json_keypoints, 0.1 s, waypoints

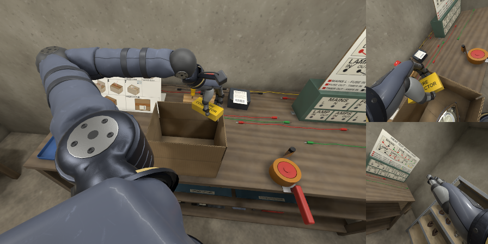R 548 -429 426, 52 11 -85, 83 18 53, 30, tips 56 104 74, 27 144 97, 4 153 102, -18 145 97, -40 123 85. L 409 365 292, 4 -20 -98, -96 -27 2, 43, tips 16 -15 124, 24 -73 125, 7 -73 125, -10 -43 56, -22 -41 51. Base. Head 57 48. Camera 92 66 690, 36 56 -75, 84 -54 0
{"right": {"points": [485.4, -442.0, 527.4, 526.9, -433.2, 412.4, 568.1, -424.1, 438.7], "thumb": [55.7, 103.7, 74.1], "index": [27.1, 143.6, 97.1], "middle": [4.2, 153.3, 102.1], "ring": [-17.6, 145.0, 97.4], "little": [-40.0, 122.8, 85.2]}, "left": {"points": [404.7, 389.0, 409.3, 378.9, 356.5, 292.5, 439.3, 373.5, 291.2], "thumb": [15.6, -15.4, 124.5], "index": [23.6, -72.9, 125.4], "middle": [6.6, -73.3, 125.3], "ring": [-10.2, -42.7, 55.7], "little": [-21.7, -41.3, 51.1]}, "base": [0.0, 0.0, 0.000], "head": [1.002, 0.844]}

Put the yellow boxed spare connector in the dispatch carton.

{"right": {"points": [485.6, -441.6, 527.4, 527.2, -432.8, 412.5, 568.4, -423.8, 438.8], "thumb": [55.5, 103.9, 74.5], "index": [26.9, 143.1, 97.2], "middle": [4.3, 153.0, 102.4], "ring": [-17.4, 143.8, 98.5], "little": [-40.1, 122.7, 84.5]}, "left": {"points": [406.7, 386.7, 315.9, 386.6, 359.1, 198.3, 433.0, 372.9, 197.1], "thumb": [16.6, -37.4, 120.5], "index": [22.7, -61.6, 123.3], "middle": [6.4, -63.2, 122.2], "ring": [-10.4, -43.0, 55.3], "little": [-21.2, -41.3, 51.2]}, "base": [0.1, 0.0, 0.000], "head": [0.993, 0.844]}
